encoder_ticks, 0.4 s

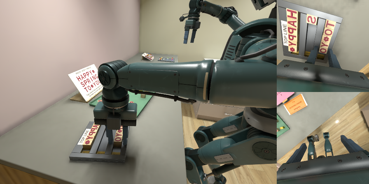R joints 127 37 -99 104 -58 97 -114, 394 -136 277, 0 0 -100, 0 -100 0, 110. L joints 91 103 -99 96 -91 82 -58, 293 590 31, 0 0 -100, -78 -62 0, 33. Torso joints 332. Base. Camera 60 784 338, 57 -70 -43, -77 -64 3
3491,2471,925,3231,1384,3148,755,110,3081,3219,919,3142,1011,2976,1387,33,332,0,0,2048

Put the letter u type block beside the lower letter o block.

3491,2471,925,3230,1383,3148,754,110,3092,3203,972,3143,1016,3039,1414,33,332,0,0,2048
